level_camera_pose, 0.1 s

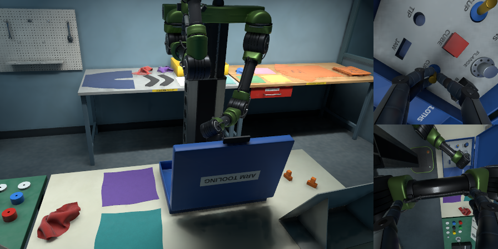R 5 197 1314, 0 100 0, 21 0 -98, 126, tips 0 -75 146, 12 74 147, -12 74 147. L 168 804 1088, -3 100 3, 68 4 -73, 3, tips 0 9 145, 12 -11 146, -12 -12 146. Base. Camera 864, 1 44 90, 100 -3 0
R501549579500600500521500402126t500500500i500500500m500500500 L542701522497600503568504427003t500500500i500500500m500500500 B500500500

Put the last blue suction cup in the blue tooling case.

L542703522497600503568504427000t500493497i500506498m500508497
